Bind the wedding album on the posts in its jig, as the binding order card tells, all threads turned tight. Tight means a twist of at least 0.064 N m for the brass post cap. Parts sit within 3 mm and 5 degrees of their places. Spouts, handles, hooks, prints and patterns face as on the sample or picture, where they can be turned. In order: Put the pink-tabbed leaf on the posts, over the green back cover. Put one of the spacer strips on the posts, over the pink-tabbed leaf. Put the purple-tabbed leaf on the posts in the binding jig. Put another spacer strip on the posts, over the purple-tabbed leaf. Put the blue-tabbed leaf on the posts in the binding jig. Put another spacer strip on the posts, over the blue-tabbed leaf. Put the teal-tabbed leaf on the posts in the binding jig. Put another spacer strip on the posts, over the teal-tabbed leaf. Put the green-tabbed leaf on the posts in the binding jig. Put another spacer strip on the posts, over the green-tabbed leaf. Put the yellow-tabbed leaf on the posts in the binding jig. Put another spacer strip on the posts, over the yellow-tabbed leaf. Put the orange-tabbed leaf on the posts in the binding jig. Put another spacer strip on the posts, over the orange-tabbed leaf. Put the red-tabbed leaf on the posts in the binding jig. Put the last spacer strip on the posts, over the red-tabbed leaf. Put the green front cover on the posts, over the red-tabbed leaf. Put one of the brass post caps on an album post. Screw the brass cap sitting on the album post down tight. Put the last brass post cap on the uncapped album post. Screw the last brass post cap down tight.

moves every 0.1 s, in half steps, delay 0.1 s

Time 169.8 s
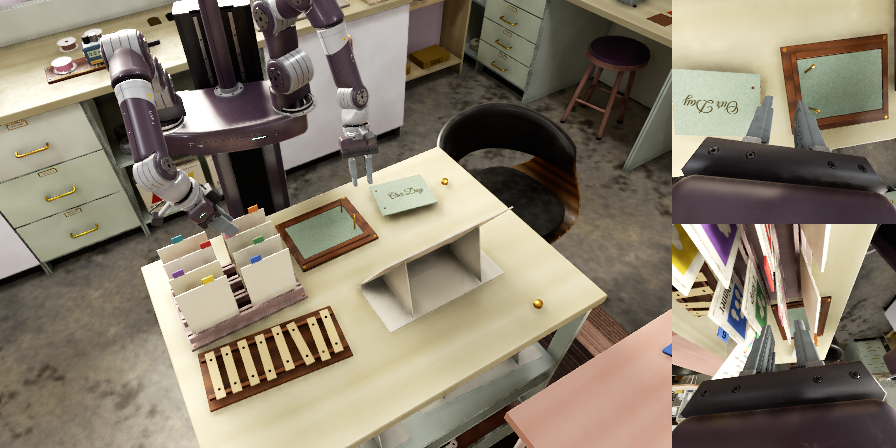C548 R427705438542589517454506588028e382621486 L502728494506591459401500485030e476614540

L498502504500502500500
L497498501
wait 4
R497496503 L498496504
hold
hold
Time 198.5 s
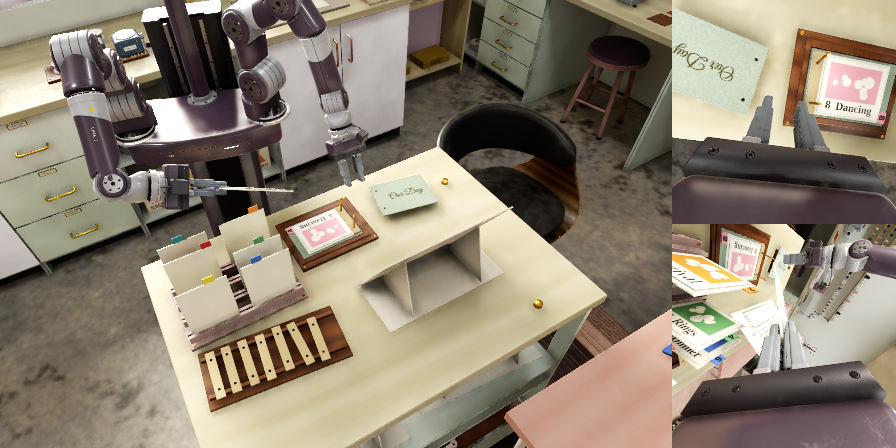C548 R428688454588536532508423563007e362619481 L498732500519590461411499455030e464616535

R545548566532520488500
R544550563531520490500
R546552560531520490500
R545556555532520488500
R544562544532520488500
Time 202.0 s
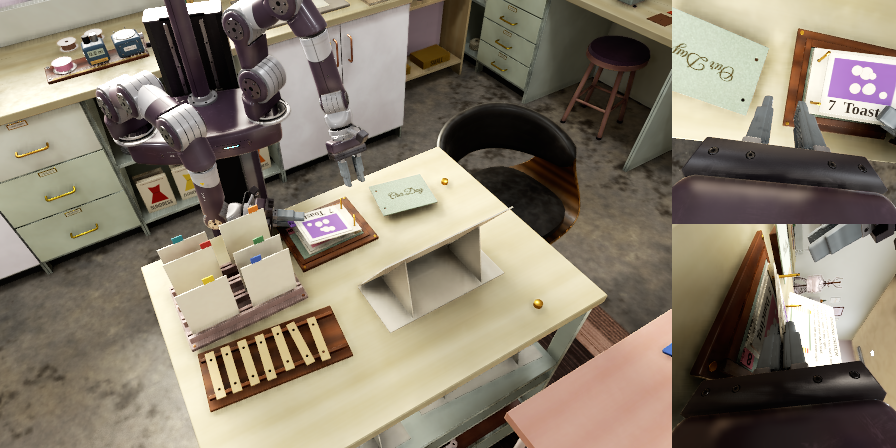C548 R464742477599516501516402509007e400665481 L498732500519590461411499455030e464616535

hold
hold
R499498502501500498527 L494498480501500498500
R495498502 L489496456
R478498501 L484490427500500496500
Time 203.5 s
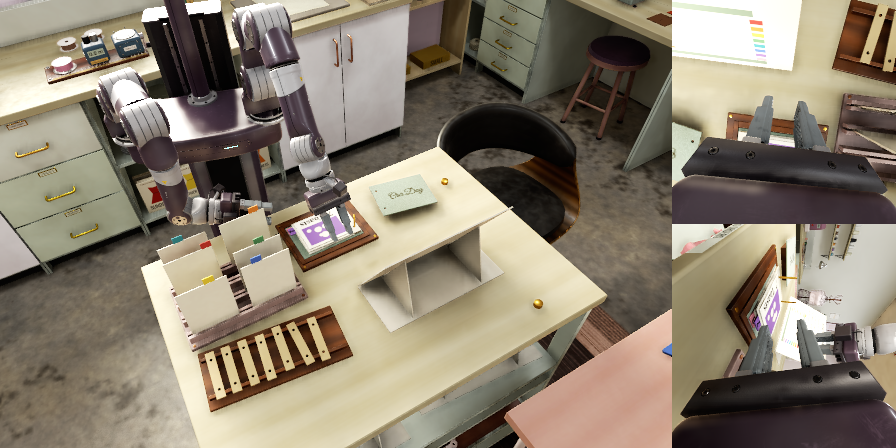C548 R442733476597522509519405526034e385653472 L487725443528588462410510458030e455622510

R472448494474478510500 L470490390497506503500
R470444493472476509500 L468492389498506505500
R471442491472476509500 L466496391498508505500
R473442488471476511500 L465504392497508507500
R476446485471476511500 L466512399496508509500
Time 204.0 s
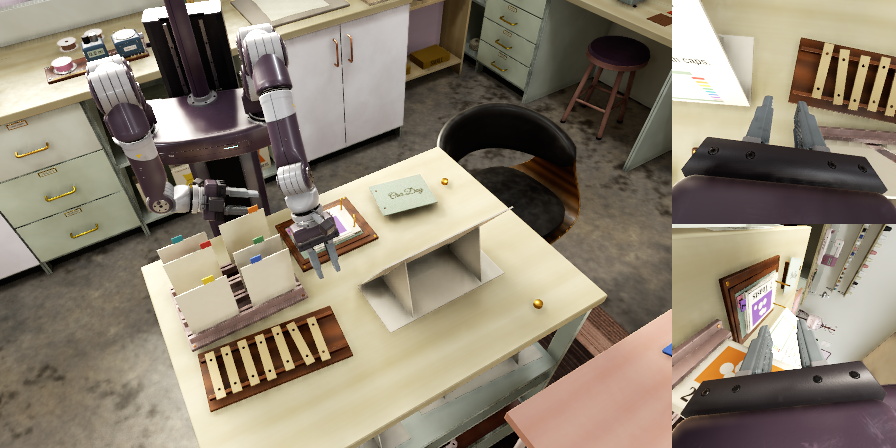C548 R434719474592534520520416551034e374635475 L479724414523589461408507463030e453630492

R478448481469476510500 L469524407496508509500
R479452478471476511500 L474538421497506507500
R482456472471476511500 L480554441498504505500
R483460469471476511500 L487562459
R484462462470478513500 L494558480497502501500
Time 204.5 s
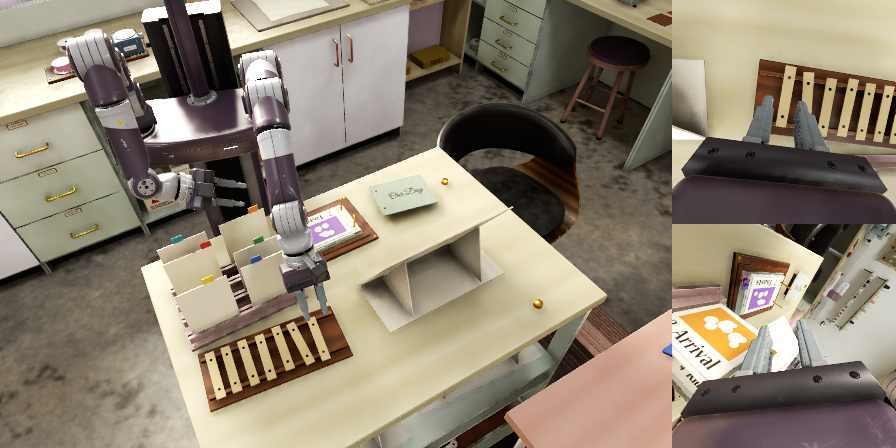C548 R429707467582549528514435574034e367620483 L472734393515590459406501467030e452648478

R485466460470478513500 L499546493
R487470455468478512500 L502526501
R491474452470480513500
R493478447470480513500
R495480443470480513500
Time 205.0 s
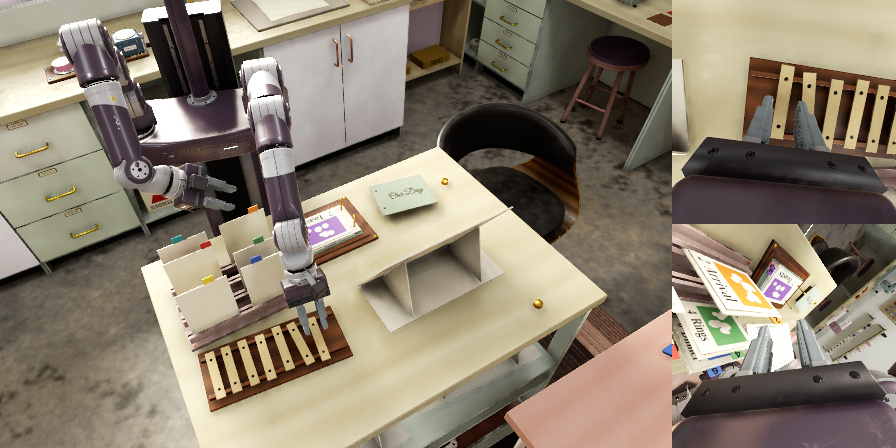C548 R426699456570566527505458591034e364615487 L471742391514590458405500468030e452657475

R496484439470480513500
R497486437470482513500
R497488437470482513500
R498488440470482513500
R499492443473484512500
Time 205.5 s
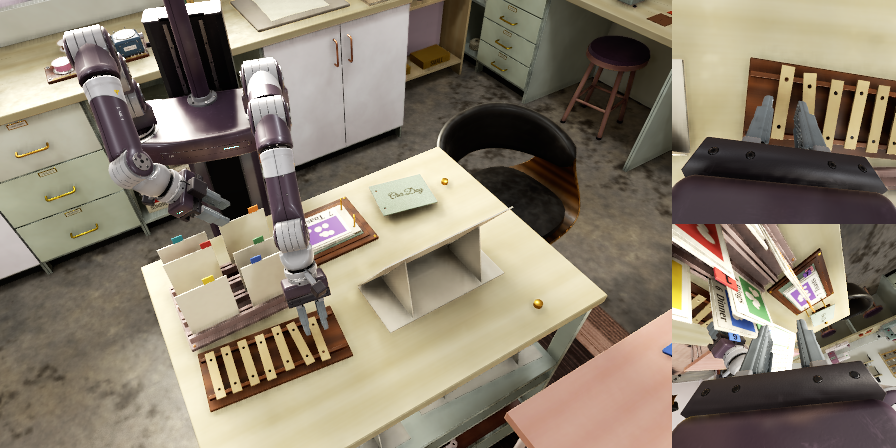C548 R425696439557580519491483598034e366617484 L472742391514590458405500468030e452657475

R498494445473484512500
R499498447474484510500
R500502452476486509500
R498514466483490508500
R497522481489494504500
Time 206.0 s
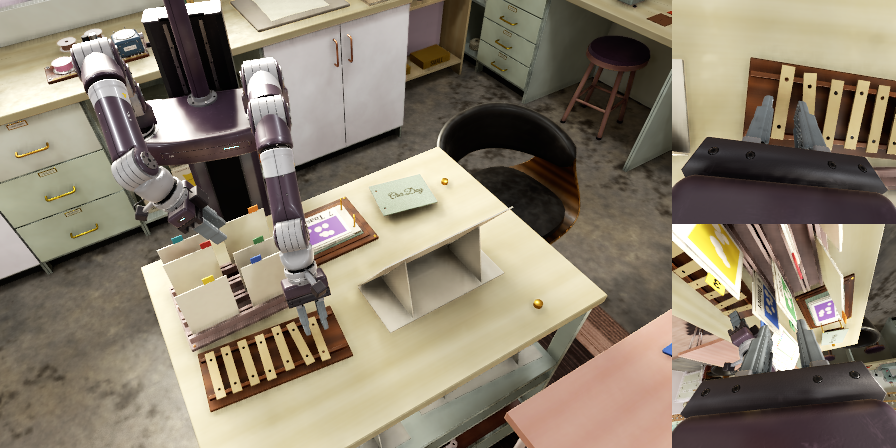C548 R425696424546588507477504597034e370623479 L472742391514590458405500468030e452657475

R499516493
hold
hold
hold
hold
hold
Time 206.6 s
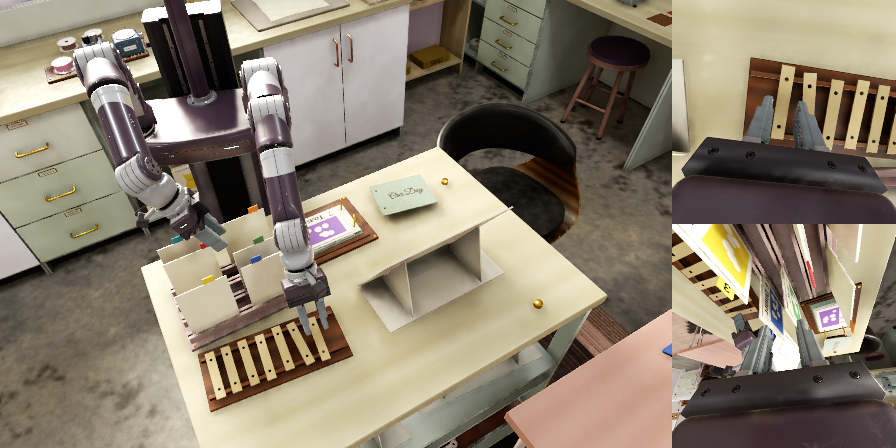C548 R425699423546589506476506597034e370624479 L472742391514590458405500468030e452657475

hold
L498496504
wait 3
L499512502
L499524502
L499528502502500501500
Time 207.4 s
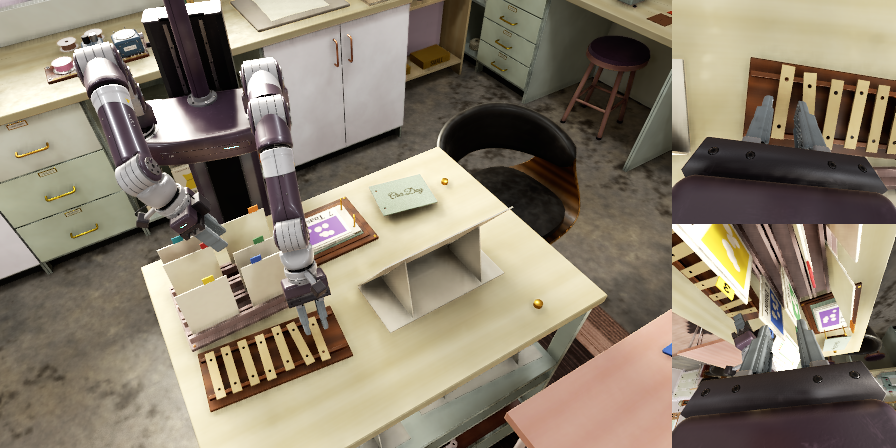C548 R425698423546589506476506597034e370624479 L472742391514590458405500468030e452657475

L499524502
L499524502
L499520502
L498512504
hold
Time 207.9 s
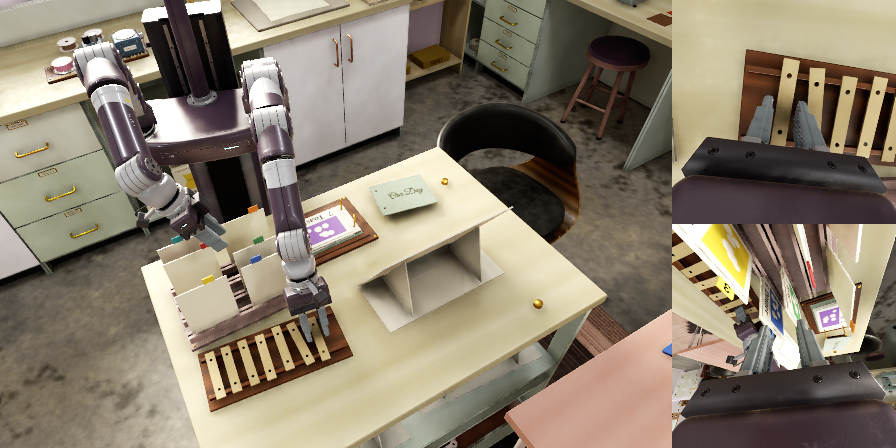C548 R425698423546589506476506597034e370624479 L472750391514590459405500468030e453663474

hold
hold
L499498502500500500470
hold
hold
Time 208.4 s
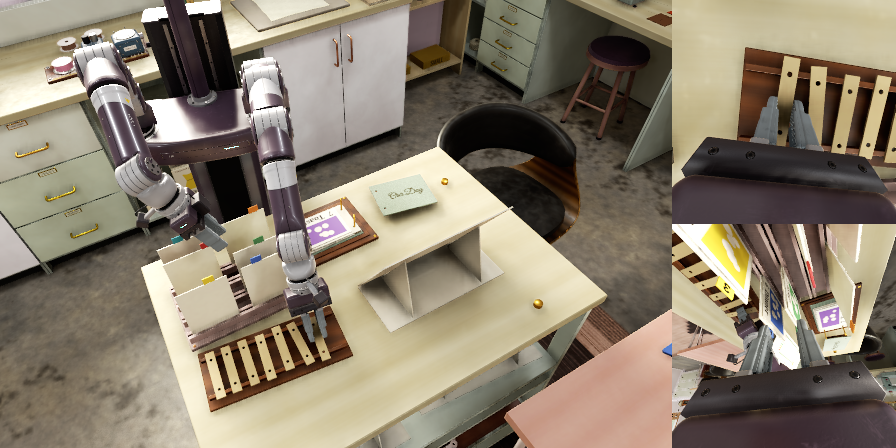C548 R425698423546589506476506597034e370624479 L472750391514590459405500468020e453663474

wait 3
L499478502
L498456504
L500430509498500499500
L503416519
L505408537
